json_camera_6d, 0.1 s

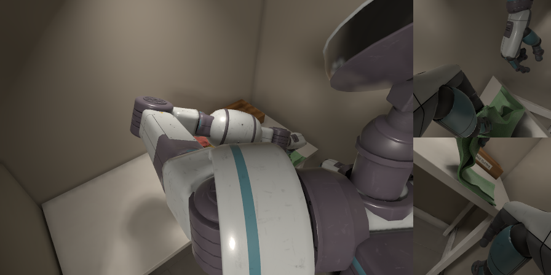R 548 196 1190, 4 58 81, -46 -71 53, 16, tips 21 33 154, 23 84 155, 9 54 93. L 354 57 1128, -4 35 94, -89 41 -19, 0, tips 23 -40 154, 25 -61 154, 9 -56 78. Base. Camera 1701, -2 -73 -68
{"right": {"position": [0.548, 0.196, 1.190], "rotation": [-0.886, 0.395, -0.242, -0.461, -0.712, 0.530], "gripper": 0.016, "thumb": [0.021, 0.033, 0.154], "index": [0.023, 0.084, 0.155], "middle": [0.009, 0.054, 0.093]}, "left": {"position": [0.354, 0.057, 1.128], "rotation": [0.449, 0.844, -0.294, -0.893, 0.407, -0.193], "gripper": 0.000, "thumb": [0.023, -0.040, 0.154], "index": [0.025, -0.061, 0.154], "middle": [0.009, -0.056, 0.078]}, "base": [0.000, 0.000, 0.000]}

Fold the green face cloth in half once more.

{"right": {"position": [0.548, 0.196, 1.189], "rotation": [-0.886, 0.394, -0.242, -0.461, -0.712, 0.529], "gripper": 0.016, "thumb": [0.022, 0.033, 0.154], "index": [0.024, 0.085, 0.155], "middle": [0.008, 0.054, 0.093]}, "left": {"position": [0.357, 0.054, 1.128], "rotation": [0.377, 0.874, -0.306, -0.924, 0.334, -0.187], "gripper": 0.000, "thumb": [0.025, -0.070, 0.144], "index": [0.031, -0.036, 0.143], "middle": [0.009, -0.055, 0.079]}, "base": [0.000, 0.000, 0.000]}
